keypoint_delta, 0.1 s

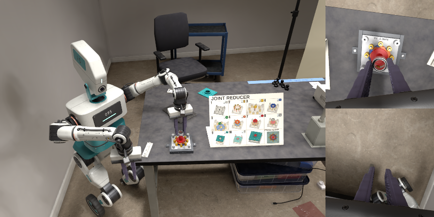R -201 870 702, 0 100 0, -100 0 -8, 25. L 49 882 1015, 0 100 0, -97 0 -24, 35. Base. Camera 990, -3 57 82, 100 6 0

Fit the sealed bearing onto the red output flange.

R500500500500500500500500500 L500502499510500503492500499 B500500500
